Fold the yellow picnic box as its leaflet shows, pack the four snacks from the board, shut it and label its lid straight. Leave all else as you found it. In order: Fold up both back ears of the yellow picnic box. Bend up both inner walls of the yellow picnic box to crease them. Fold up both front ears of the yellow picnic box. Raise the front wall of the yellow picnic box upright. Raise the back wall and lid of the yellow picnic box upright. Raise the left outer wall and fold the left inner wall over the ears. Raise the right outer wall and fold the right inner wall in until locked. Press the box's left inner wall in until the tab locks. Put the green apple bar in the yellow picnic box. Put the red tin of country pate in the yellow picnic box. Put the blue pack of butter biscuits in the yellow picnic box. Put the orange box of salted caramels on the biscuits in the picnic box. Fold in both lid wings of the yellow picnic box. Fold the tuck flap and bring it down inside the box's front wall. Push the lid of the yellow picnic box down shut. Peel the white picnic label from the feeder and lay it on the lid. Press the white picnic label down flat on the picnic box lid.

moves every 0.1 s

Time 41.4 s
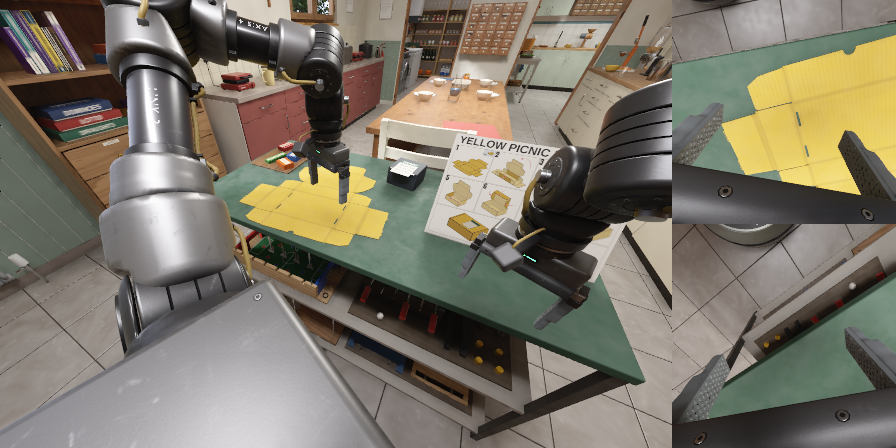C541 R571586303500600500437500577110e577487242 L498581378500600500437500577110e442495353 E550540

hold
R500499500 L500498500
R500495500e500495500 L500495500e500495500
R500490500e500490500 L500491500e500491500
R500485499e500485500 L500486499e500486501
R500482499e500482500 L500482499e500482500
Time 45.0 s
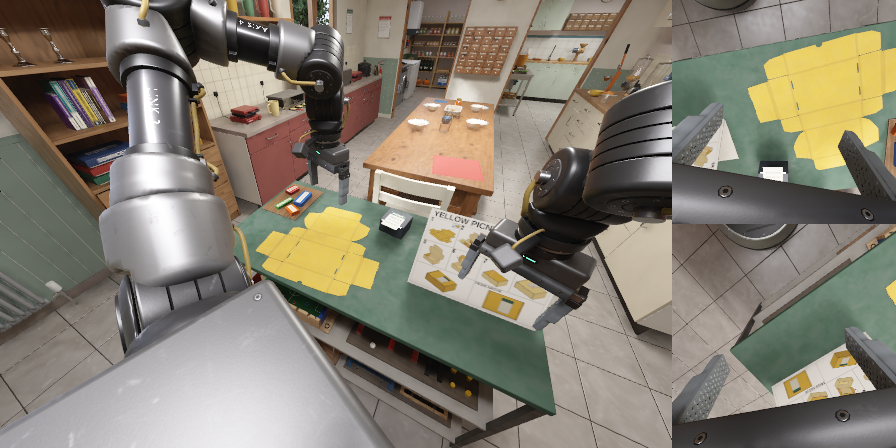C540 R571586303500600500437500577110e577487242 L498582378500600500437500577110e442495353 E550540

hold
R500499500
hold
L500499499
hold
L499499500500500499500
L497499502500499498500
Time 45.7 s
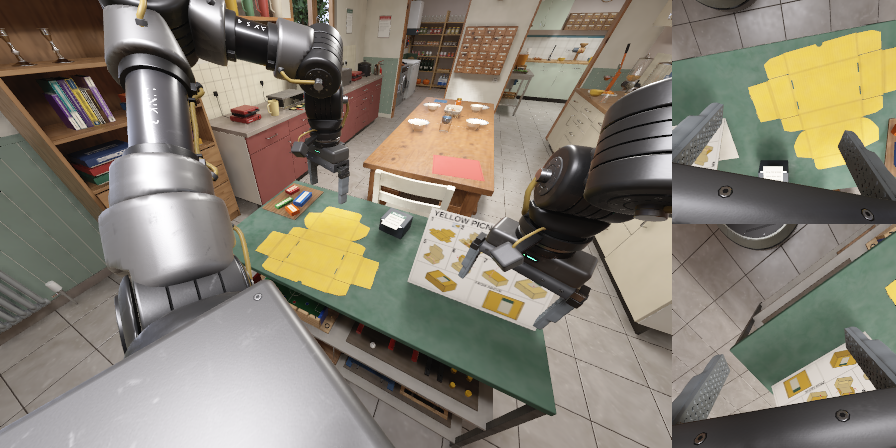C541 R571585303500600500437500577110e577487242 L497581378501600500437501577110e442495353 E550540

L495499504500498497500
L493499506500497495500
L491500508500497493500
R500500500 L490500509500497492500e473513499
L490502509500497490500e470516498
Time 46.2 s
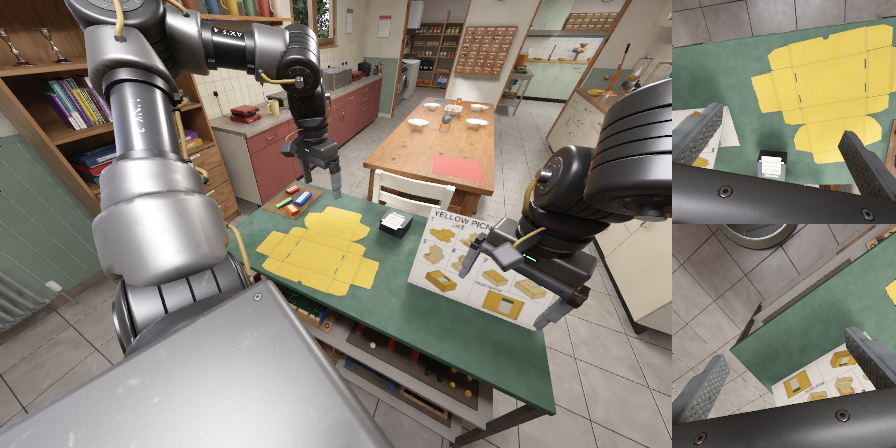C541 R571586303500600500437500577110e577487242 L493581382511599500433508574110e432500353 E550540

L490504509500496489500e467521498
L492507508500496488500e465529500
L494509508499496487500e466535501
L498511508499497485500e467540501
L504514507499498484500
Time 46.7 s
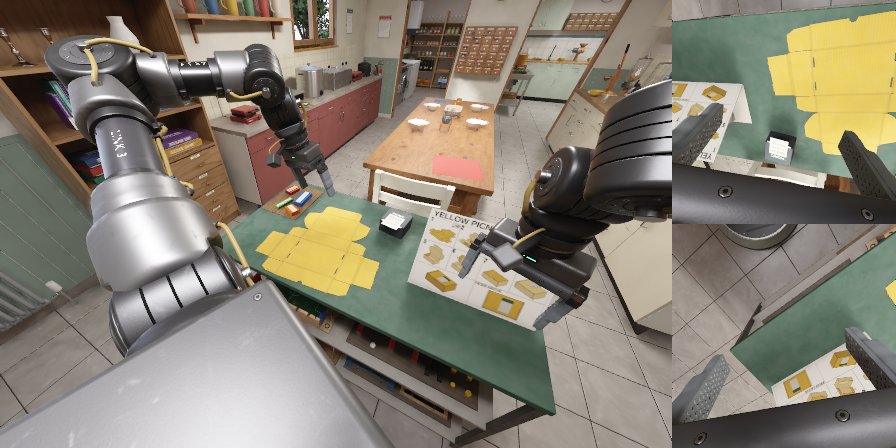C541 R571586303500600500437500577110e577487242 L491586386535594500433525570110e415515353 E550540

L512516504498500484500
L520517502498501483500
L528516500498502482500
L537516497498504483500e500560513
L541527493498506486500e513561516
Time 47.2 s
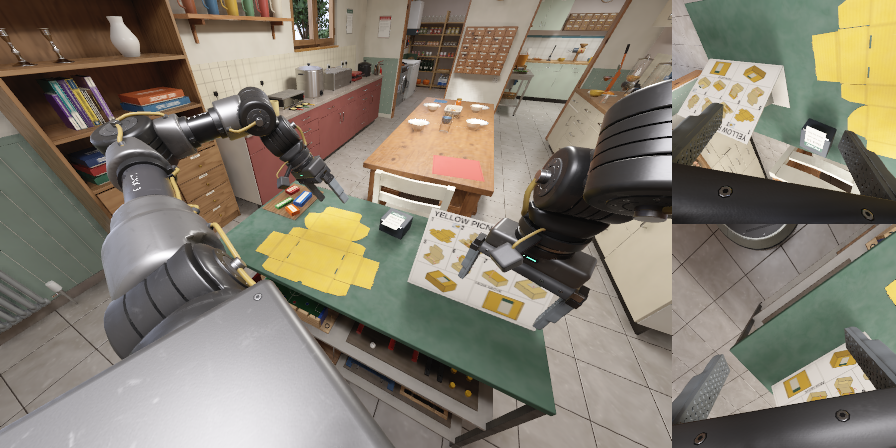C540 R571586303500600500437500577110e577487242 L504594386560580494446546571110e409543357 E550540

L539546490498508493500e521559518
L538561484498510499500e531554519
L541564478499513502500e540550519
L543563471500515504500e546543518
L546557465503518506500e552536517
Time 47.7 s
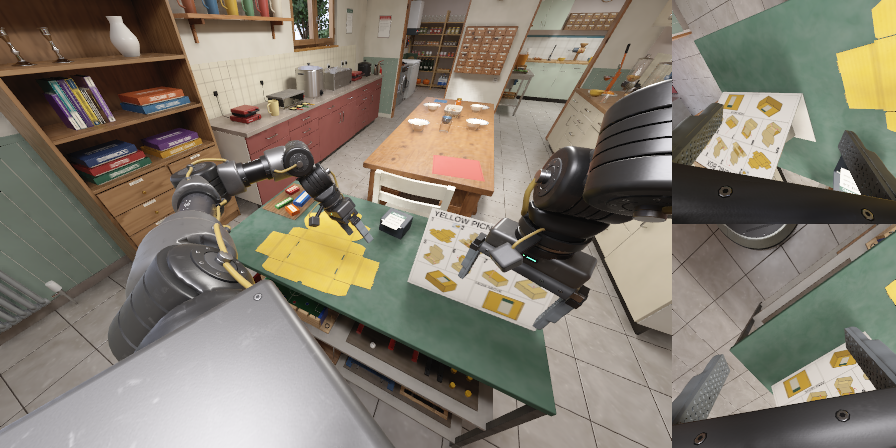C541 R571586303500600500437500577110e577487241 L524624376557579479463548579110e425570366 E550540

L546549463506520506500e557527516
L544543461508522507500e561520514
L541537463509523507500e562513511
L537532466512524508500e564506509
L533527471514524508500e563498507
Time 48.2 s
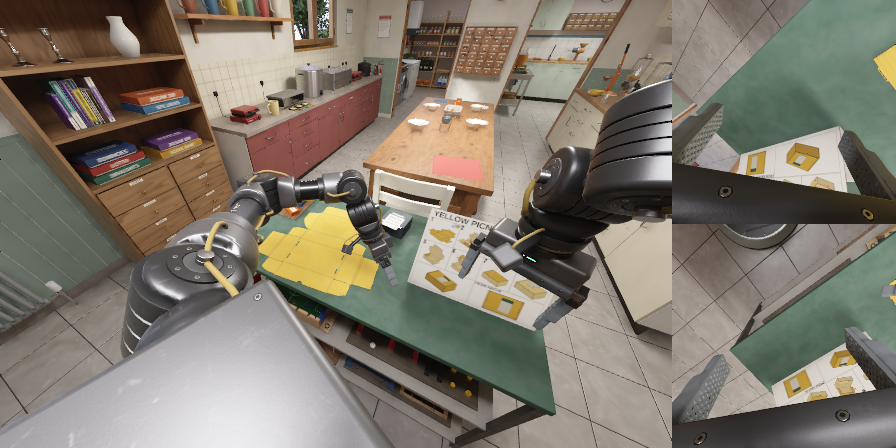C541 R571586303500600500437500577110e577487242 L545644358537589474493531595110e455579372 E550540

L529521477516524507500e560492504
L524516483516523507500e557488501
L520512489517522507500e553483499
L516508495517520507500e549481497
L514504500517518507500e544481495
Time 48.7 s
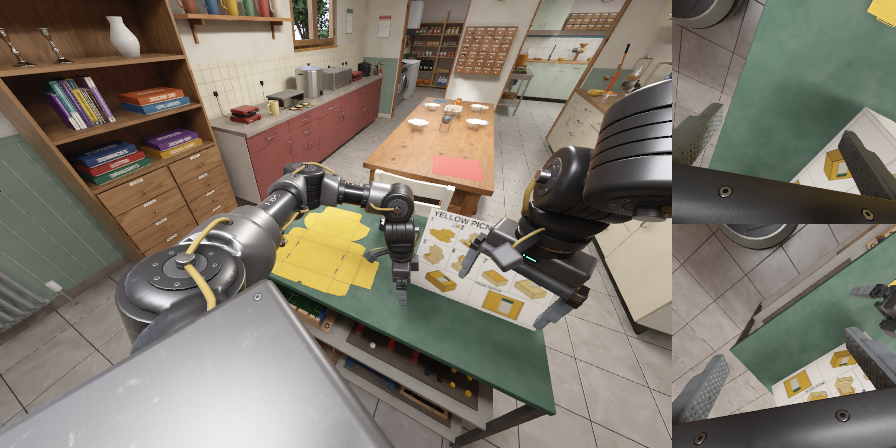C540 R571586303500600500437500577110e577487242 L555651352519598490528504596110e483573373 E550540

L512501504516517506500e539481494
L510499507515515505500e535482493
L508498508514513505500e529484493
L507497508512510504500e525485493
L505496507509508503500e517487495
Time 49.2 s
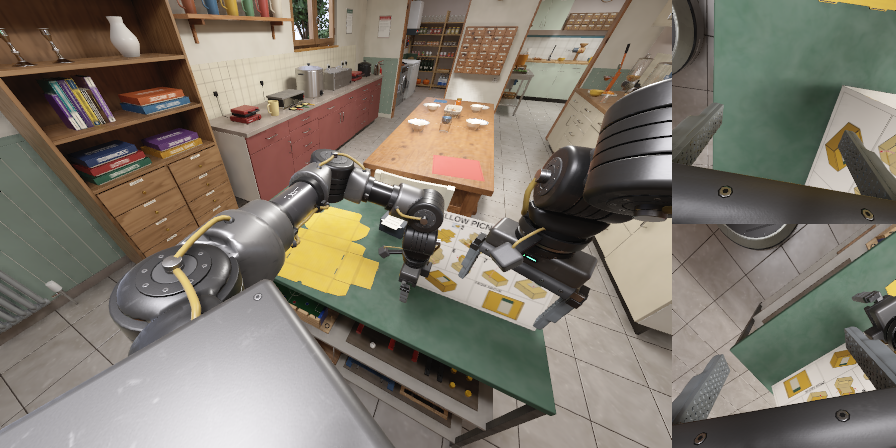C540 R571586303500600500437500577110e577487242 L560650355511599509549487586110e499564369 E550540

L504496506507506502500e513489496
L502497504504503502500e509493497
L501499501502502501500e505498498
hold
hold
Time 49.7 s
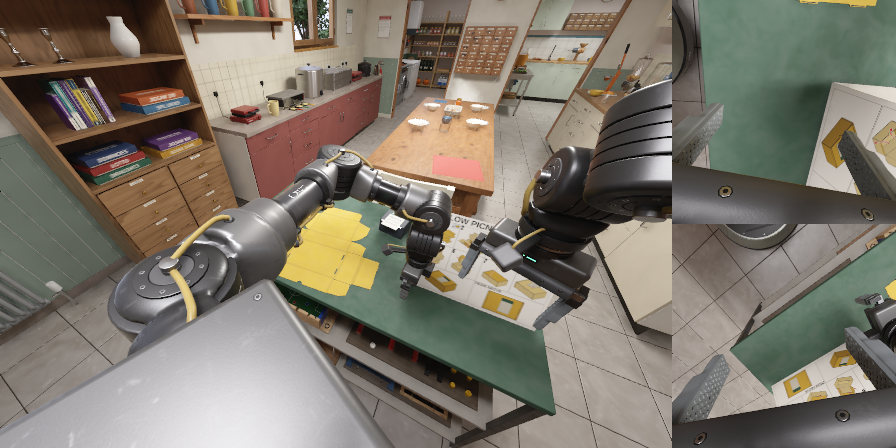C540 R571586303500600500437500577110e577487242 L561650357509598515555482582110e503561368 E550540

hold
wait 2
R501500500500502500500 L500500500
R501501500501505500500
R502502501501508501500
R503503501501510501500
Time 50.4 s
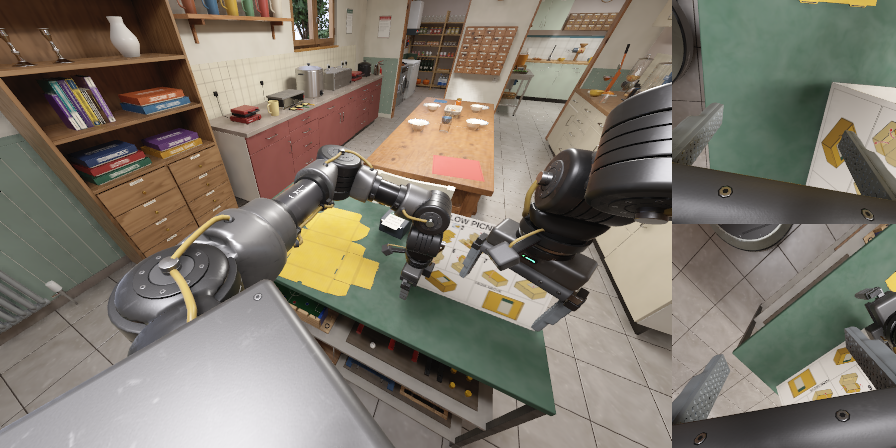C540 R572586303499600501443499582110e578487242 L561650357509598515555482582110e503561368 E550540

R504504501501513501500
R505505501502517501500
R505506502502520501500
R507506502502522502500
R508507502502525502500
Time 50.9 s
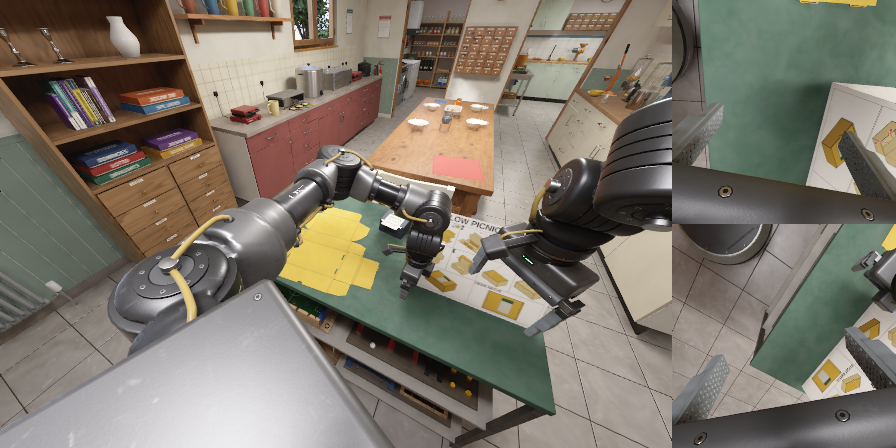C541 R574589304498600504472495596110e584490242 L561650357509598515555482582110e503561368 E550540

R509509502502528502500e514508499
R510510502502530503500e514509499
R511510502502532503500
R512511502502535504500
R512513501502538504500
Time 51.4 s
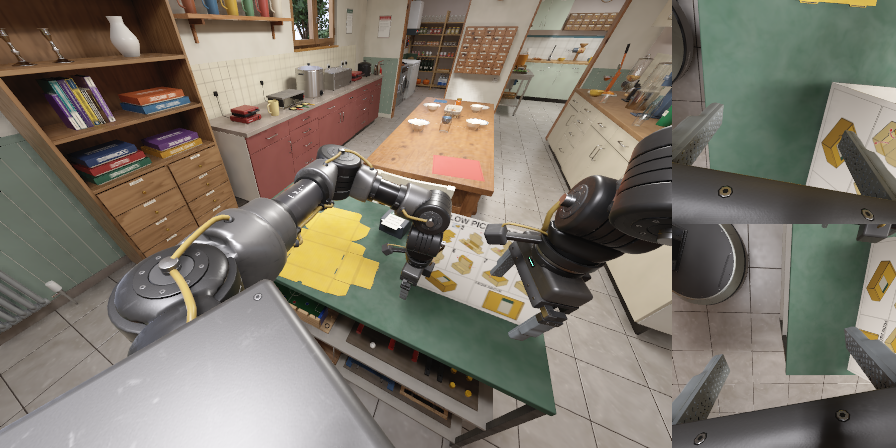C541 R580594305496599509528492596110e592495241 L561649357509598515555482582110e503561368 E550540

R514514500502540504500
R516514499501541504500
R516515499501543505500
R517517498501544506500
R517518497501545506500
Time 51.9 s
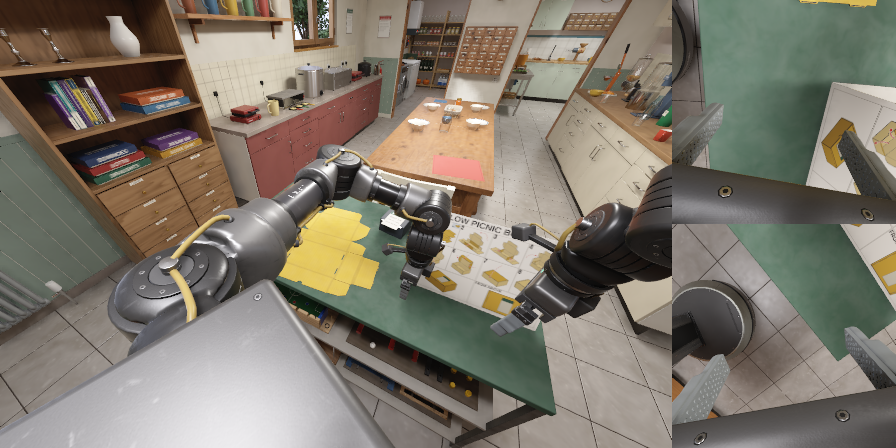C541 R588602305496599514586496551110e604505240 L561649357509598515555482582110e503561368 E550540

R519519495501547506500
R520519494500547505500e519519494
R520520492500548506500
R520521491500548506500
R520522490500548505500
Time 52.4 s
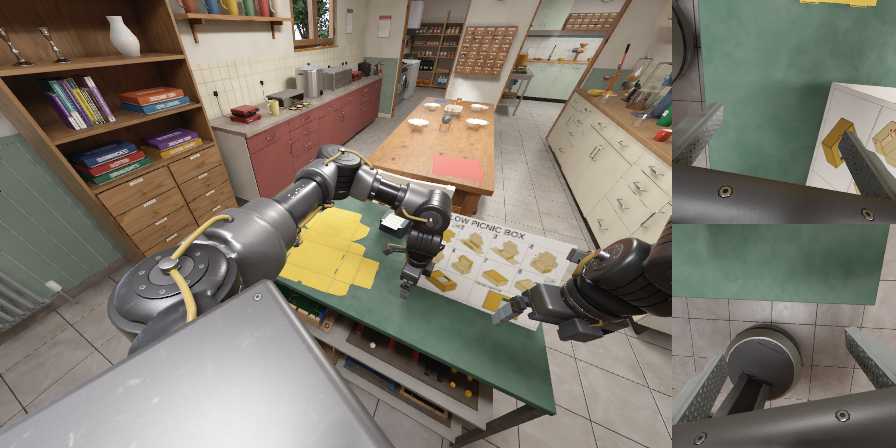C541 R598612301499599517595506471110e615516236 L561649357509598515555482582110e503561368 E550540

R520522489500547505500
R520523487500548505500
R520523486501547505500
R519523485501547505500
R519522484501546504500
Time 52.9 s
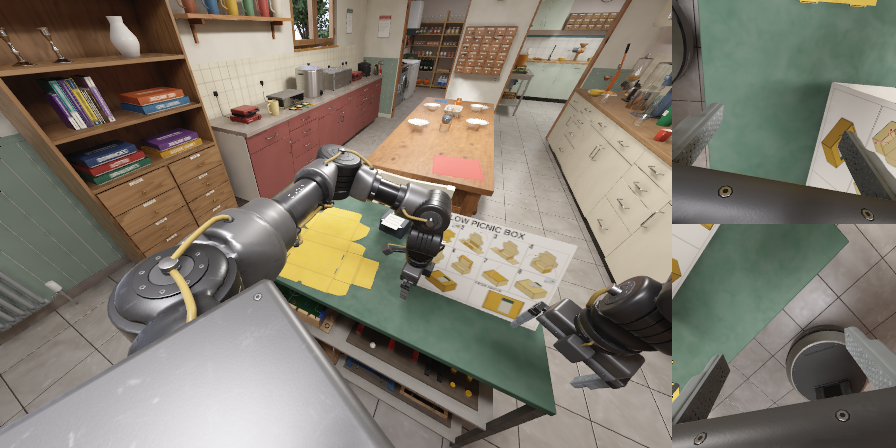C540 R608624295503599516542513410110e624528231 L561649357509598515555482582110e503561368 E550540

R519522482500545504500
R518522482500543503500
R517522482501542503500
R515520481501539502500
R515520480501538502500
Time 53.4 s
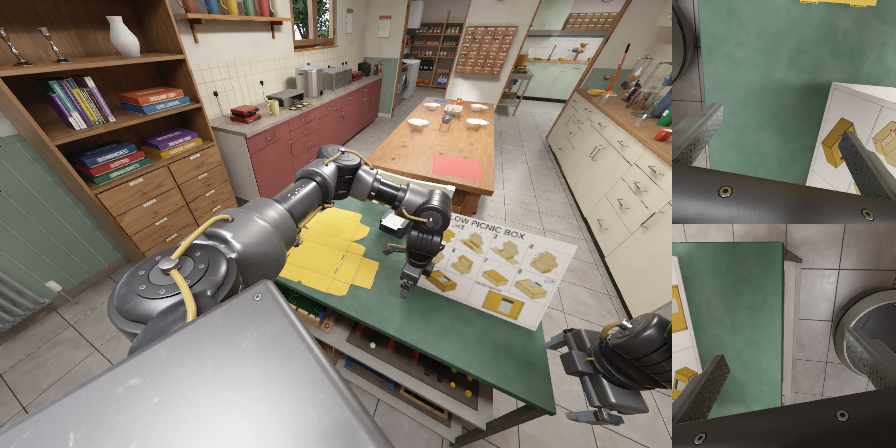C541 R616635285509599513471515406110e630540226 L561649357509598515555482582110e503561368 E550540

R514519481501536501500e509523489
R513518481501534501500
R512516482501531501500
R511515483501529500500
R509513484501526500500
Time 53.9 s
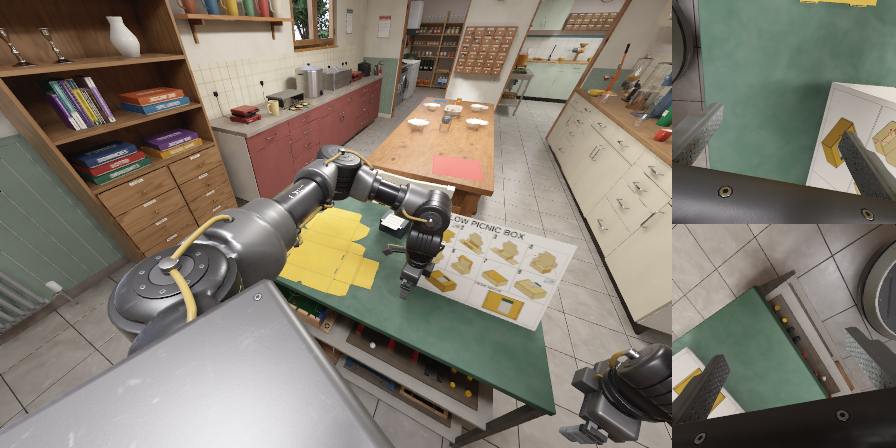C540 R622643276514599508425516436110e634550220 L561650357509598515555482582110e503561368 E550540

R508512485501524500500
R507511486501521499500
R507510488501518499500
R505508489501515499500e503513492
R504506492501512500500e502511494
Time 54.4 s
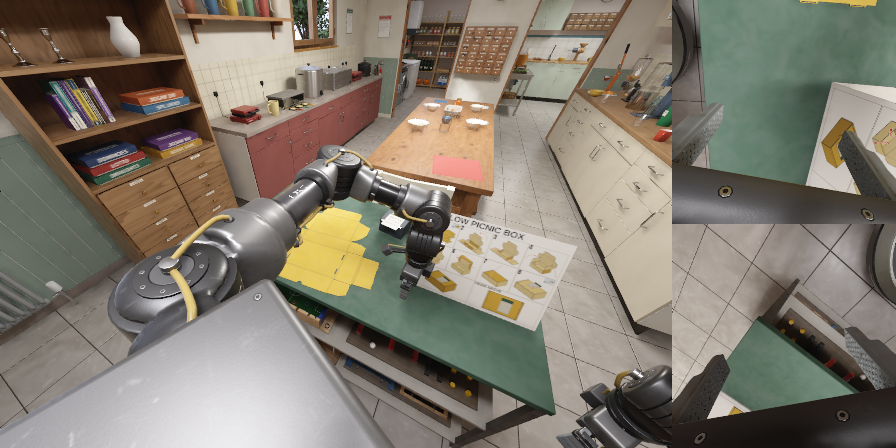C541 R626649270517598505408518464110e635556216 L561650357509598515555482582110e503562368 E550540

R503505493500509500500
R502503496500506500500
R501501498
R500500499
hold
hold
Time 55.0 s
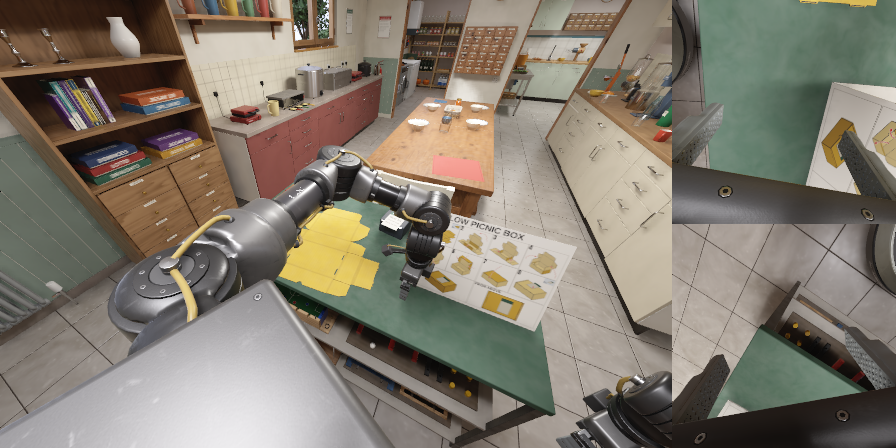C540 R626650269517598504406517471110e636558215 L561650357509598515555482582110e503562368 E550540

hold
B499500502
B493500509
B483500522
R498498500 L497499500 B472499536
R495497500 L494497499 B464498549
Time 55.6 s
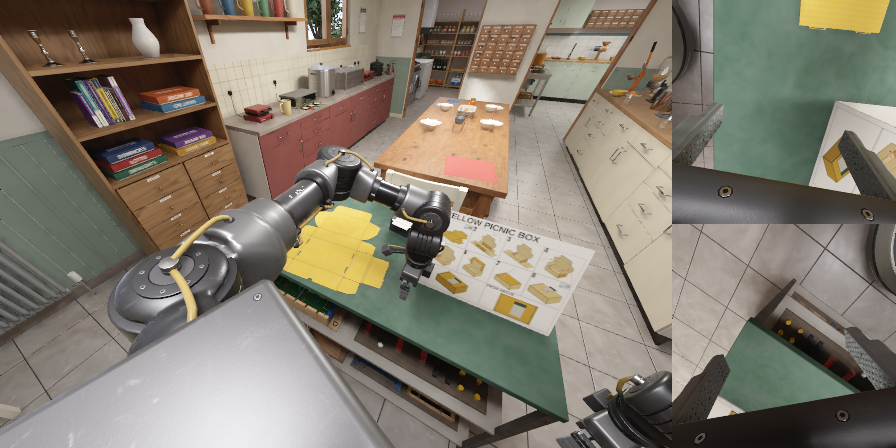C541 R626651268516599504406517471110e634558214 L560651357509599515555483582110e501562368 E550540

B456498559
B449497565
L500500499500499500500 B443496572
B442496575
R499499499 L498499499 B441496575
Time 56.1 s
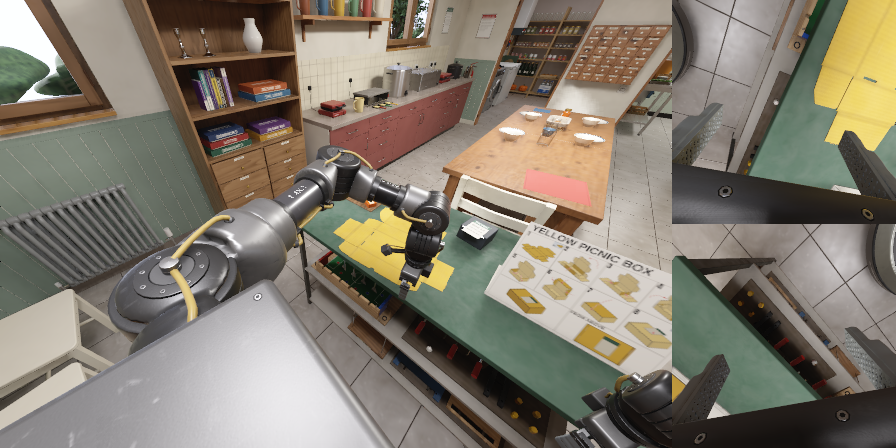C541 R626650269517599504406517471110e635558215 L560650357509598515554483583110e502562368 E550540

B444496572
B447497568
L503500499 B452497561
B461498550
R502501499 B469498540
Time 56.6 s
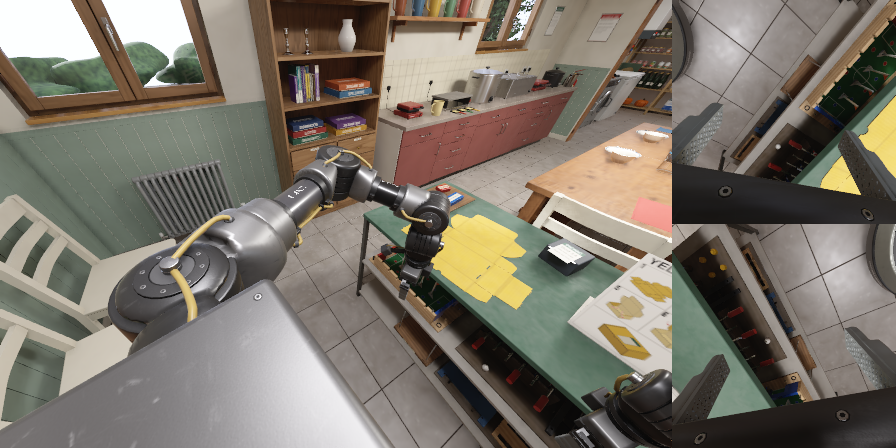C540 R627650269517598504406518471110e636558216 L561650357509598515554482582110e503562369 E550540

R502501499 L503501500 B479499526
B489499512
R504502499500501500500 L504501500 B500499506
L504501500 B508500512
B515500525
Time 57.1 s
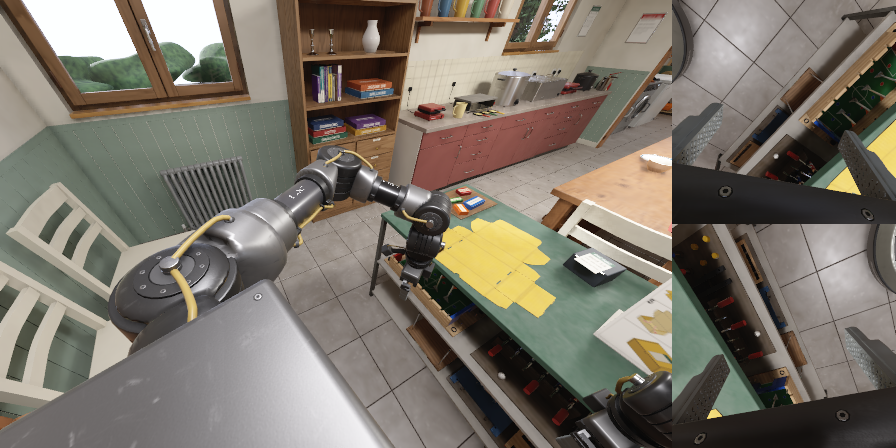C540 R627650269518598504406518472110e636558216 L561650357509598515554482582110e503562369 E550540

R499500503 B521500538
L497501503 B527501548
R499500503500499500500 B533501559
R500500502 B538502566
L501501501 B541502571
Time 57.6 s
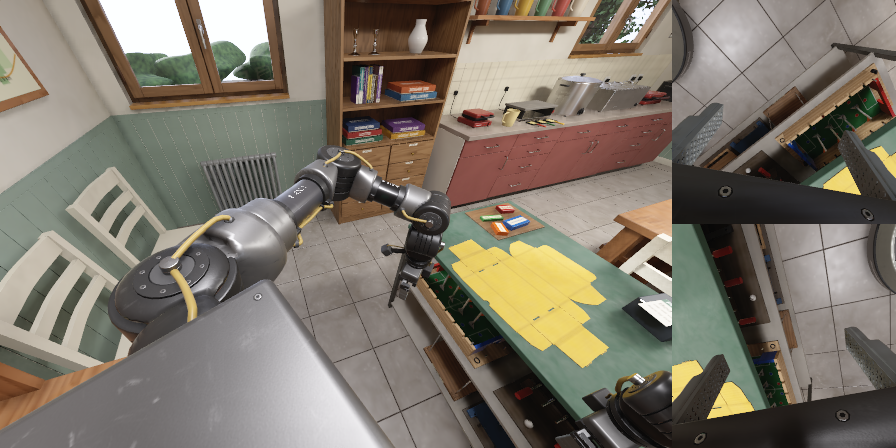C540 R627650269517598504406518471110e636558215 L561650357509598515554482582110e503562368 E550540

R500500501 B545503578
B546503581
B547504582
L498500501 B548504582
B546504578
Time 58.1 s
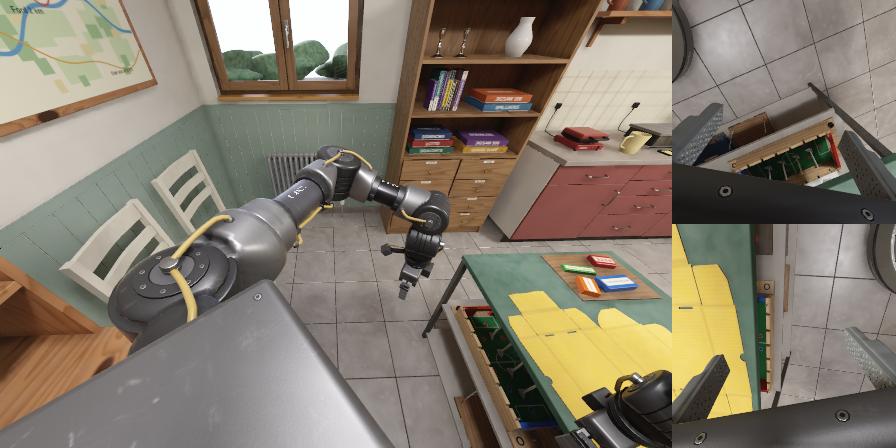C541 R626650269517598504406518471110e636558215 L560650357509598515554483582110e502562368 E550540

B544504575
B541503569
L499499499 B537503561
B532502554
B527502545
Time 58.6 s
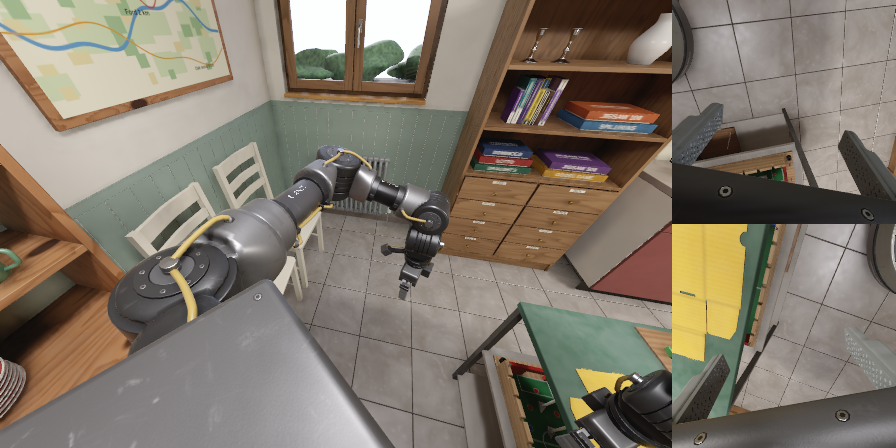C541 R626650269517598504406518471110e635558215 L560650357509598515554483582110e502562368 E550540

L500499498 B521501533
R499499497 B515501523
L501499498 B507501512
R500499497 L501498498 B503501501
B505501489
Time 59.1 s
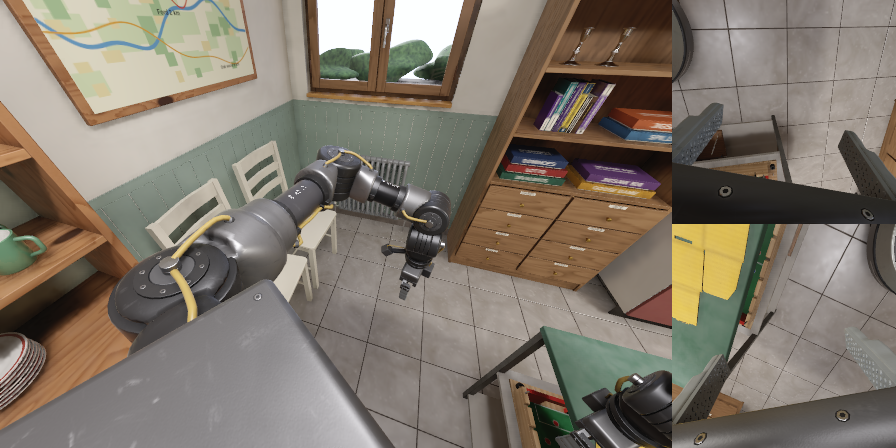C541 R626650269517598504406518471110e636558214 L561650357509598515554483582110e503562368 E550540

B509501478
R502501500500501500500 L502501500500501500500 B514500466
R503502500 B519500456
R502502499 L503501500 B523500446
B526499437
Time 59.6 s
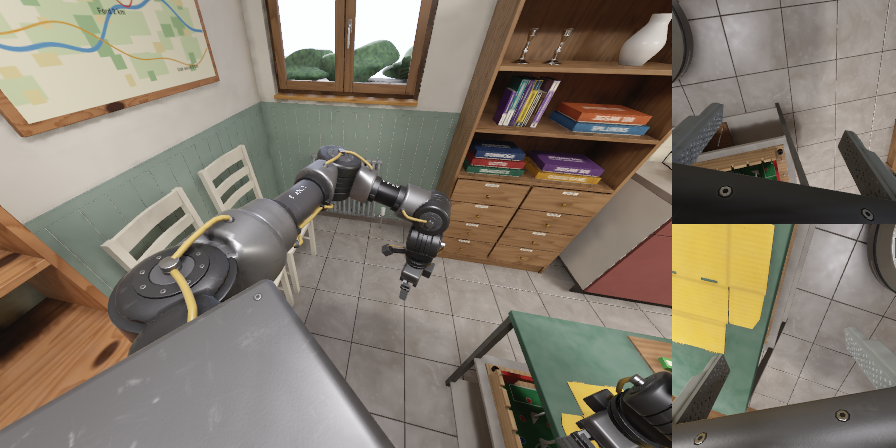C541 R627650268518598504406518472110e636558214 L561650356509598515555482582110e503562368 E550540

R500500498 L501499498 B529499429
R501500498 B532498424
B534498419
L502501500 B535497416
B536497415
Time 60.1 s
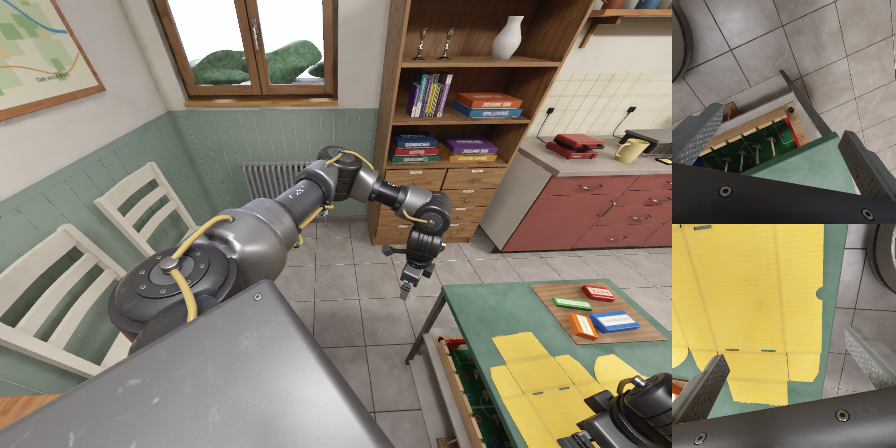C541 R627650268518598504406518472110e636558214 L562650356509598515554482582110e503562368 E550540

B536497416
B535497419
B533497422
B531497428
B528498436
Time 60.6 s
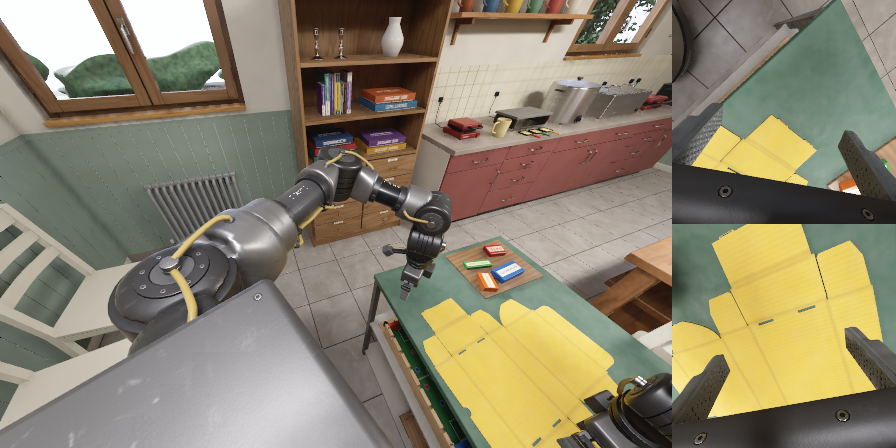C541 R627650268517598504406518472110e636558214 L561650356509598515555483582110e503562368 E550540

B525498444
L498499500 B521498452
R499499500 L498499500 B516499463
B512499474
R498499501 L497499500 B507499485
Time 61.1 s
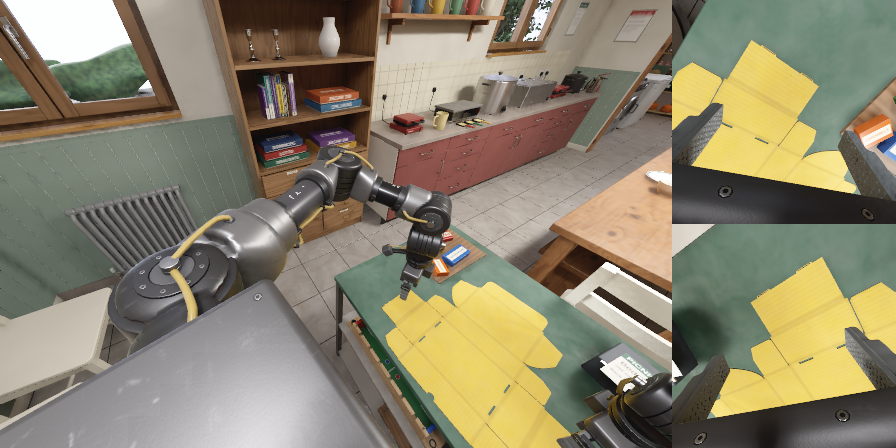C540 R626650268517598504406518472110e635558215 L561650357509598515555483582110e502562368 E550540

L497499501
R498499501
hold
hold
hold
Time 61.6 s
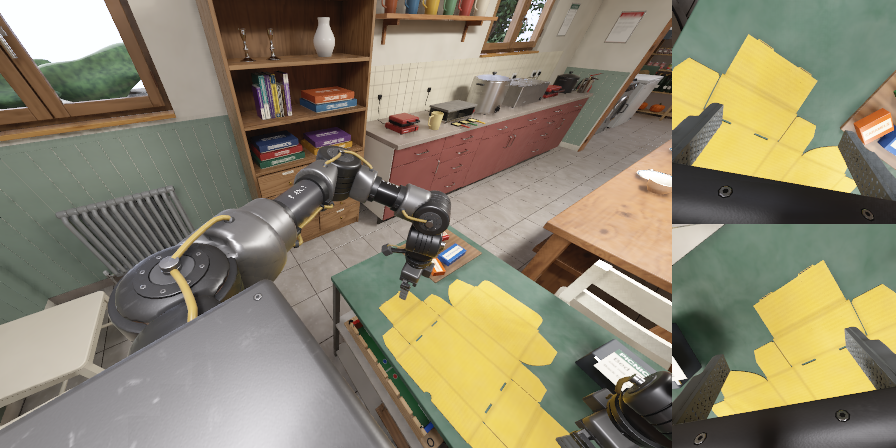C540 R627650269518598504406518472110e636558215 L561650357509598515554482582110e503562368 E550540

B500500500
E489502
E463506
E429512
E396517
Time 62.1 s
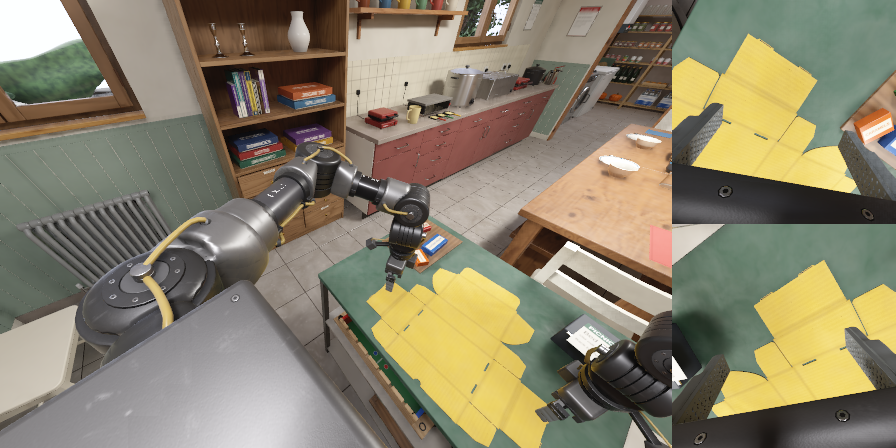C542 R621650284517598506410518460110e637558232 L545650363507598516544482588110e485561367 E543542

E376521
E370522
E382520
E409515
E445509
